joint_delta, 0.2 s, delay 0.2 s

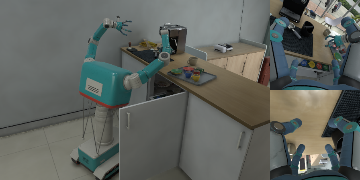R joints 121 43 -56 55 83 -103 5, 648 -174 975, 35 7 -93, 77 54 34, 69, tips 0 -41 123, 41 0 123, 0 41 123, -41 0 123. L joints 116 68 -28 108 -103 82 30, 489 163 1180, 84 -48 -24, 10 -31 95, 120, tips 0 67 123, 66 0 123, 0 -66 123, -67 0 123. Torso joints 158. Base. Camera -1192 -1344 1618, 69 58 -43, 65 -76 3

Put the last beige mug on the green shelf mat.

R501499500499500499501501t500500500i500500500m500500500r500500500 L501500500501500500501501t500500500i500500500m500500500r500500500 B621500430
